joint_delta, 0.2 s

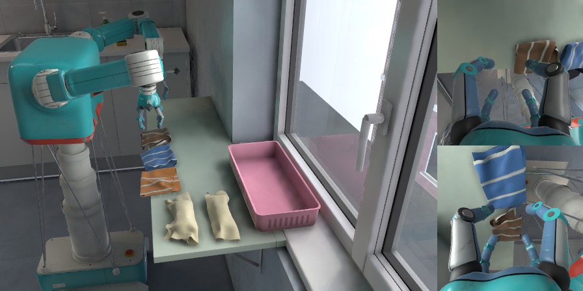R joints 102 47 -90 127 97 -68 -39, 331 -91 140, -1 8 -100, -73 68 6, 71, tips 0 -42 123, 42 0 123, 0 42 123, -42 0 123. L joints 90 62 -80 127 -83 73 39, 361 160 147, -1 -14 -99, 73 -68 8, 69, tips 0 41 123, 42 0 123, 0 -41 123, -41 0 123. Torso joints 389. Base. Camera 391 -1494 768, 12 88 -47, 99 -14 -1

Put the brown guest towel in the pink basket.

R499500500497500500497499t500499500i500500500m500500500r500500500 L499499500497500500498501t500500500i500500500m500500500r500500500 B466500500
